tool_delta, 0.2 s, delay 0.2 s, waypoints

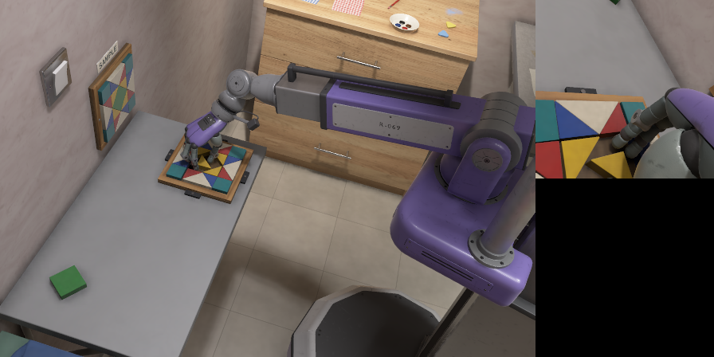R -42 1043 1011, 2 100 -2, -87 1 -50, 29, tips 15 25 122, 24 69 123, 6 70 122, -8 30 74, -18 31 67. Base. Camera 1071, 9 73 68, 99 -12 0

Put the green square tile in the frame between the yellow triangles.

R500498498487499500501t500500500i500500500m500501500r500501503l500501503 B500500500
